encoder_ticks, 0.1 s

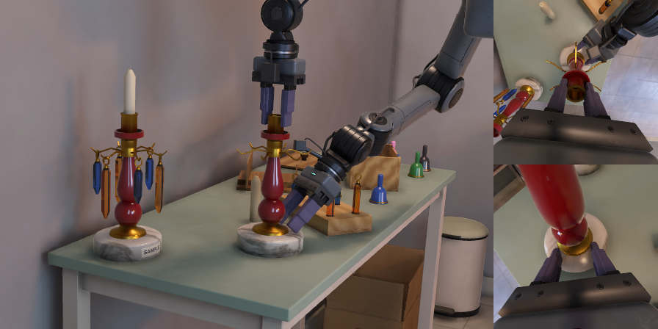R joints 19 24 -73 95 0 -41 -142, 404 51 54, 50 46 -73, 67 -74 0, 56. L joints 113 13 -130 108 -51 11 -101, 433 75 267, 0 0 -100, -98 21 0, 33. Torso joints 626. Base. Camera 21 1584 518, 29 -93 -22, -95 -31 4
2260,2326,1221,3130,2050,1578,438,56,3333,2192,570,3280,1467,2176,900,33,626,0,0,2048

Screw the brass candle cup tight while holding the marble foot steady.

2260,2320,1218,3113,2050,1585,437,56,3329,2196,574,3279,1463,2174,686,28,627,0,0,2048
